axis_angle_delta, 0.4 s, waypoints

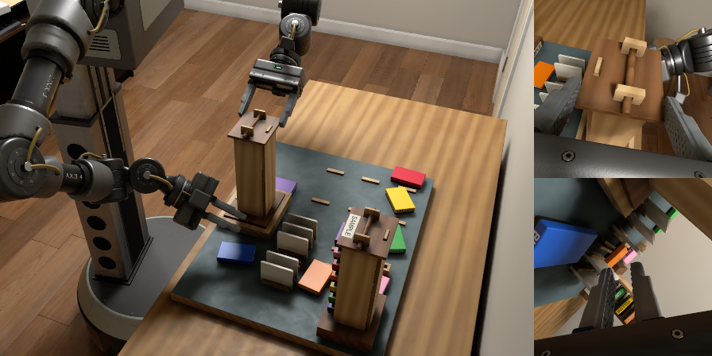R 417 -406 924, 88 4 -48, 25 81 53, 17. L 439 -251 1089, -17 -87 -47, -98 19 0, 81. Base. Camera 653 -1228 1756, -16 75 -64, 98 21 0

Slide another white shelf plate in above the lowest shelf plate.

right position: 4.5 -3.9 -1.8; rotation: -0.92 0.33 0.20 30.3
left position: 0.0 0.0 0.0; gripper: 7.1
base: 0.0 0.0 0.0
